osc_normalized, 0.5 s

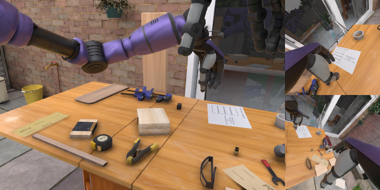R 662 33 436, 1 0 -100, 100 0 1, 168, tips 26 -19 216, 37 182 218, 7 183 219, -22 184 213, -49 181 180. L 966 512 178, -4 -2 -100, -91 -42 4, 66, tips 27 -36 218, 36 -128 220, 7 -128 220, -22 -129 213, -48 -133 191. Camera 345 -361 483, 28 90 -33, 95 -30 1

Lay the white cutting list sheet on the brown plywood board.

[0.000, 0.000, 0.000, 0.000, 0.000, 0.000, -1.00, 0.000, 0.000, 0.000, 0.000, 0.000, 0.000, 0.000, 0.000, 0.000, 0.000, 0.000, 0.000, 0.000, 0.000, 0.000, 0.349, -0.170, -0.444, -0.002, -0.007, 0.067, 0.21, 0.000, 0.000, 0.000, 0.000, 0.000, 0.000, 0.000, 0.000, 0.000, 0.000, 0.000, 0.000, 0.000, 0.000, 0.000]
